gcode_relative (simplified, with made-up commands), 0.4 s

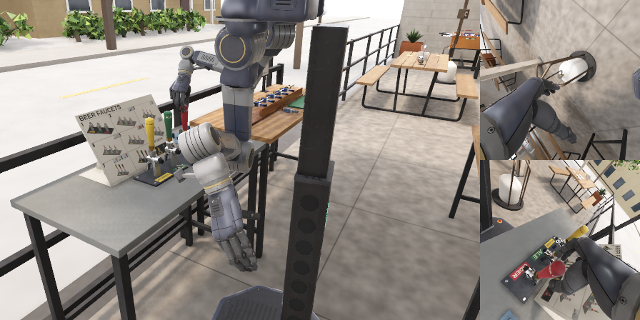R 496 -300 244, 0 0 -100, -6 100 0, 51, tips 14 13 124, 23 79 125, 6 80 126, -10 40 66, -21 39 60. L -29 463 213, -58 -43 -69, 5 -87 49, 96, tips 15 12 123, 21 -106 124, 4 -106 125, -13 -107 122, -28 -104 102. Base. Camera -182 1053 682, 27 -87 -42, -95 -30 3

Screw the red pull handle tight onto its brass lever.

T1 G91 G1 X0.5 Y-1.3 Z0.0 A0.0 B0.0 C0.0 S49.9
T2 G91 G1 X0.1 Y-0.5 Z0.2
